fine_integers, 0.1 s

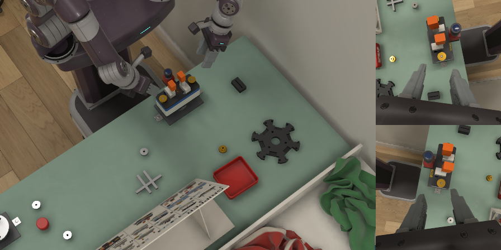R 336 -43 211, -2 42 -91, 92 36 15, 46. L 350 154 210, 1 -42 -91, -93 33 -16, 46. Base. Camera 1168 -433 1833, -37 23 -90, 58 81 -3
33605,-4340,21140,-15673,-23749,-5033,4566,35034,15376,20997,16148,-23604,5188,4599,0,0,0

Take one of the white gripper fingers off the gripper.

33743,-3023,19642,-17826,-20604,-5471,4566,34925,14110,19183,18348,-20437,5633,4599,-1,3,-1
